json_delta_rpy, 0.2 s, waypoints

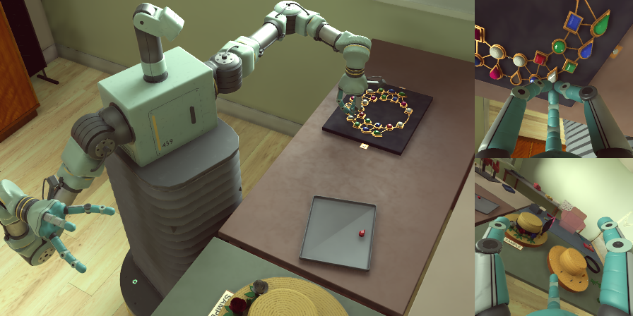R 314 -383 293, 90 43 -7, 43 -90 5, 142, tips 0 -82 147, 71 41 147, -71 41 147. L 207 608 61, 0 0 -100, 95 -31 0, 5, tips 0 9 146, 10 -6 147, -9 -6 147. Base. Camera 1154 -557 1222, -60 43 -68, 62 78 -6

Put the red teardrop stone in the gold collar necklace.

{"right": {"position": {"x": 0.4, "y": 0.3, "z": 0.1}, "rotation": {"roll": 0.0, "pitch": -0.1, "yaw": 0.0}}, "left": {"position": {"x": 46.1, "y": -41.9, "z": 4.5}, "rotation": {"roll": 0.0, "pitch": 0.1, "yaw": 6.5}, "grip": 0.03, "thumb": {"thumb_x": 0.0, "thumb_y": 0.3, "thumb_z": 0.8}, "index": {"index_x": -0.8, "index_y": 0.6, "index_z": -1.0}, "middle": {"middle_x": 0.2, "middle_y": 0.8, "middle_z": -1.0}}}
